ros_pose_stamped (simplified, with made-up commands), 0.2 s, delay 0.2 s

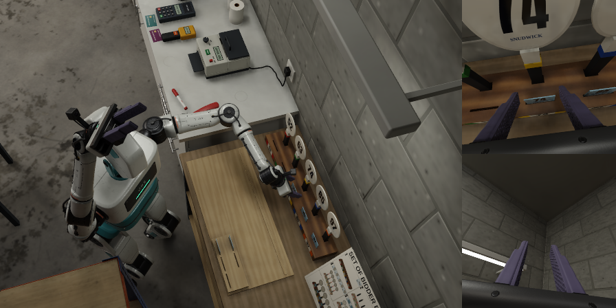R 314 -107 1121, 63 13 77, 21 -98 0, 42. L 648 426 90, 41 42 -81, 72 -69 0, 76. Base. Camera 765 -546 2058, -20 44 -88, 87 48 4
right_pose: {position: {x: 0.3139, y: -0.1070, z: 1.1211}, orientation: {x: -0.340, y: -0.036, z: -0.935, w: 0.098}}
right_gripper: {position: 0.0423}
left_pose: {position: {x: 0.6480, y: 0.4256, z: 0.0896}, orientation: {x: -0.874, y: -0.376, z: -0.285, w: 0.120}}
left_gripper: {position: 0.0757}
base: {forward: 0.0000, left: 0.0000, turn_left: 0.000}

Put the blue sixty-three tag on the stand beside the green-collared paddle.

right_pose: {position: {x: 0.3136, y: -0.1072, z: 1.1211}, orientation: {x: -0.340, y: -0.036, z: -0.935, w: 0.098}}
left_pose: {position: {x: 0.6111, y: 0.3486, z: 0.1111}, orientation: {x: -0.874, y: -0.376, z: -0.284, w: 0.121}}
